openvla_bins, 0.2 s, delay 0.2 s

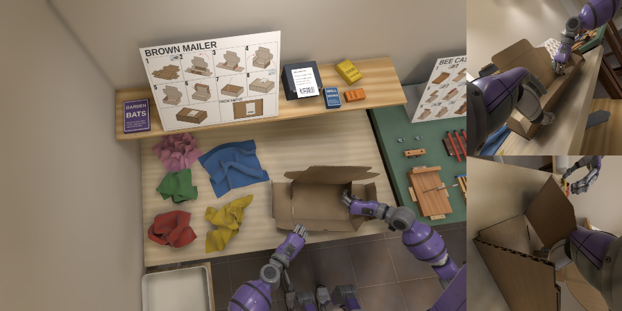R 488 173 1190, -16 -48 86, -98 21 -7, 0, tips 15 38 124, 21 53 126, 4 52 124, -12 53 121. L 252 316 1098, 29 -13 95, -57 77 28, 47, tips 15 -16 124, 21 -78 126, 4 -79 125, -12 -78 122. Base. Camera 1216, -1 -32 -95

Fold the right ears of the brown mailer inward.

129 127 127 106 134 132 0 128 128 128 128 128 128 128 128 128 128 128 128 137 125 129 124 122 110 106 128 128 129 128 129 129 128 128 129 128 128 128 128 128 128
